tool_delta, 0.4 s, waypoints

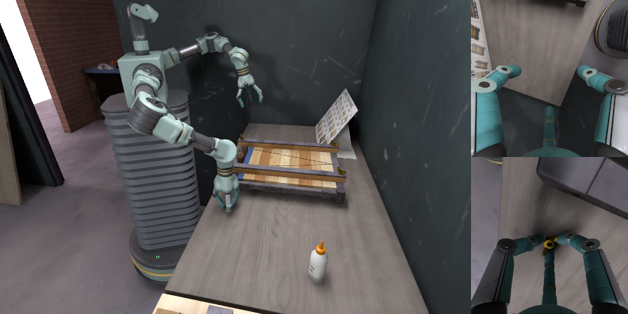R -51 648 802, 0 100 0, 92 0 -38, 24, tips 0 -19 146, 18 10 146, -18 10 146. L 73 422 1422, 24 97 -3, -85 20 -49, 100, tips 0 58 147, 51 -29 146, -50 -29 147. Base. Camera 663, -1 48 88, 100 3 0

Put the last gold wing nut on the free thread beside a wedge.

R499499501500500501488t500506500i494497500m506497500 L500500500500500500501t500500500i500500500m499500500 B500500500
